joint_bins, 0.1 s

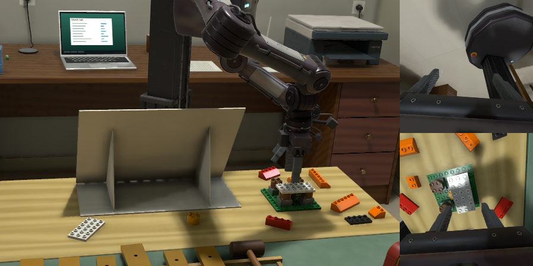R joints 63 58 -97 110 -66 -23 -69, 364 -236 838, 0 0 -100, 46 -89 0, 61. L joints -12 -3 29 73 8 -91 -27, 185 350 643, -46 -19 -87, 21 -97 10, 110. Torso joints 811. Base. Camera 642 -1711 1472, -33 88 -34, 93 37 6

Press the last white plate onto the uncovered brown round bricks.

124 141 130 135 131 128 146 233 128 128 128 128 128 128 128 255 128 128 128 128
